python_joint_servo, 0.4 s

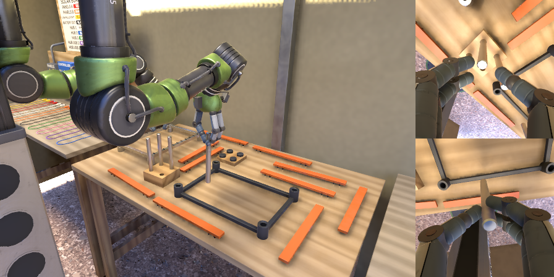R joints 1 -12 116 39 -101 102, 382 -160 245, -3 -3 -100, -6 -100 3, 4, tips 0 -10 144, 12 10 145, -12 11 146. L joints -8 -10 107 25 -66 139, 447 129 204, 0 0 -100, 71 -71 0, 26, tips 0 22 145, 12 -21 147, -12 -21 147. Torso joints 816. Base. Camera -206 -628 557, 72 58 -38, 62 -78 -1
right.servo_j([0.011, -0.203, 2.022, 0.684, -1.754, 1.780])
right.gripper.move(0.004)
right.move_thumb(0.000, -0.010, 0.144)
right.move_index(0.012, 0.010, 0.145)
right.move_middle(-0.012, 0.011, 0.146)
left.servo_j([-0.131, -0.170, 1.869, 0.443, -1.148, 2.418])
left.gripper.move(0.026)
left.move_thumb(0.000, 0.022, 0.145)
left.move_index(0.012, -0.021, 0.147)
left.move_middle(-0.012, -0.021, 0.147)
torso.move(0.816)
base.move(0.000, 0.000, 0.000)

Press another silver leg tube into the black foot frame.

right.gripper.move(0.000)
right.move_thumb(0.000, 0.004, 0.138)
right.move_index(0.012, -0.002, 0.140)
right.move_middle(-0.012, -0.003, 0.140)
left.servo_j([-0.136, -0.171, 1.818, 0.452, -1.099, 2.398])
left.move_thumb(0.000, 0.023, 0.145)
